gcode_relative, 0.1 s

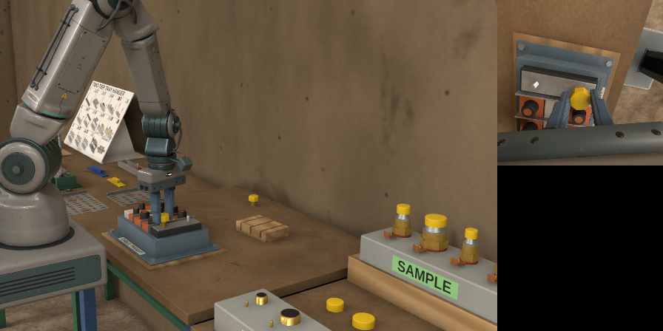R 371 27 101, -1 -1 -100, -96 -29 1, 28. Base. Camera -293 -1347 629, 53 81 -26, 84 -55 1

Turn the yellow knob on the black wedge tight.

G91 G1 X0.0 Y0.0 Z0.0 A0.1 B-0.2 C-11.6 S18.2
